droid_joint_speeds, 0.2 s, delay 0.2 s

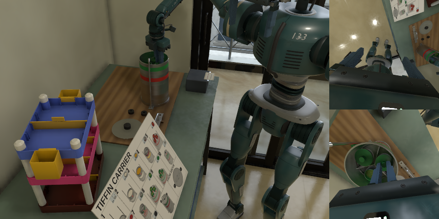R joints 30 117 -50 118 -77 71 1, 250 -501 243, -10 -2 -99, -12 99 -1, 14. L joints 153 10 -111 77 -29 100 -120, 352 16 587, 0 0 -100, 0 -100 0, 110. Torso joints 500. Base. Camera 1080 488 916, -53 -61 -60, -75 66 -1

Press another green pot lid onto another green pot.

[-0.05, -0.08, -0.06, -0.04, -0.07, -0.08, 0.02, 1.00, -0.02, -0.04, 0.00, -0.05, 0.00, 0.01, -0.01, 0.00, -0.001, 0.000, 0.000, 0.00]
